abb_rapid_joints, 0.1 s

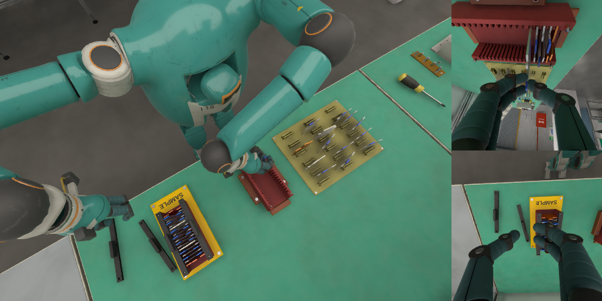R joints 80 104 -53 117 112 -98 -54, 342 -389 236, 0 0 -100, 0 100 0, 21, tips 0 -20 145, 12 18 147, -12 18 147. L joints 121 14 -103 87 -72 99 -94, 385 20 119, 10 62 -78, -99 7 -7, 0, tips 0 7 144, 12 -6 146, -12 -6 146. Torso joints 481. Base. Camera 500 -175 713, -32 17 -93, 53 85 -3
T_ROB_R: MoveAbsJ [79.7,103.9,-52.7,116.6,112.1,-97.6,-53.5], vmax, fine, tool0;
T_ROB_R: g_MoveTo 21.3;
T_ROB_R: Set_thumb [0.0,-20.0,145.4];
T_ROB_R: Set_index [11.5,18.4,146.7];
T_ROB_R: Set_middle [-11.5,18.4,146.7];
T_ROB_L: MoveAbsJ [121.5,13.9,-102.8,87.2,-72.2,99.2,-93.9], vmax, fine, tool0;
T_ROB_L: g_MoveTo 0.0;
T_ROB_L: Set_thumb [0.0,7.4,144.4];
T_ROB_L: Set_index [11.5,-6.1,145.8];
T_ROB_L: Set_middle [-11.5,-6.0,146.0];
Set_torso [480.8];
Set_base [0.0,0.0,0.0];

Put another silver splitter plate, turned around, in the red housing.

T_ROB_R: g_MoveTo 21.6;
T_ROB_R: Set_thumb [0.0,-19.9,145.0];
T_ROB_R: Set_index [11.5,19.0,146.2];
T_ROB_R: Set_middle [-11.5,19.0,146.2];
T_ROB_L: MoveAbsJ [121.0,13.2,-103.2,86.6,-72.5,99.2,-93.9], vmax, fine, tool0;
T_ROB_L: g_MoveTo 0.5;
T_ROB_L: Set_thumb [0.0,-15.0,131.1];
T_ROB_L: Set_index [11.5,11.7,136.0];
T_ROB_L: Set_middle [-11.5,11.4,137.2];
Set_base [-0.1,0.0,0.0];
